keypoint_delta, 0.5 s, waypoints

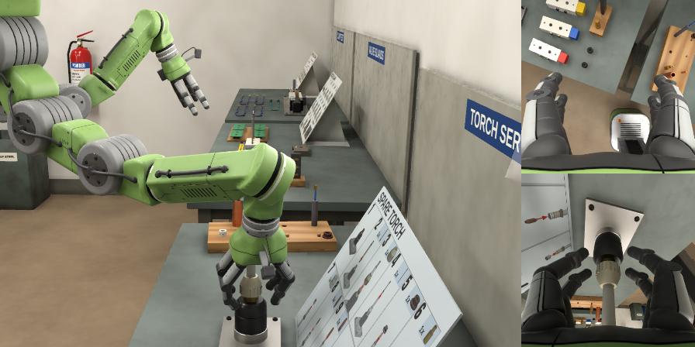R -9 477 964, -7 94 32, -97 0 -23, 55, tips 18 -35 147, 18 35 147, -18 35 147, -18 -35 146. L -189 268 1747, 44 89 14, 30 0 -95, 126, tips 18 74 147, 18 -74 147, -18 -74 147, -18 74 147. Base. Camera 1363, 0 26 97, 100 -1 0

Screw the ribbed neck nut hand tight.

R538500530411499509487499411t500500500i500500500m500500500r500500500 L500500500500500500500500500i500500500r500500500 B500500500
